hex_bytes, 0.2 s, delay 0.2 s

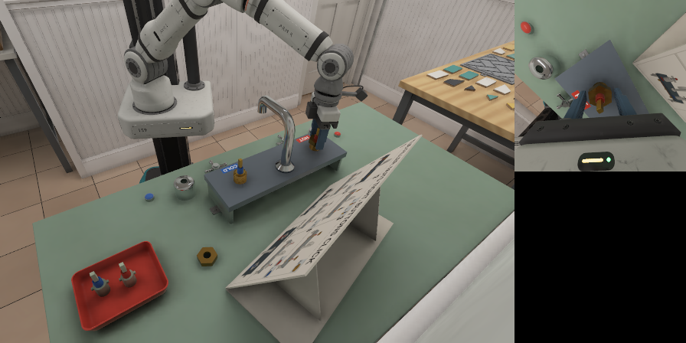R 198 487 669, 0 100 0, 11 0 -99, 52. Camera 1414, 3 68 73, 100 -5 0

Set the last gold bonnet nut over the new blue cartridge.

8037FF7A58008007E4787
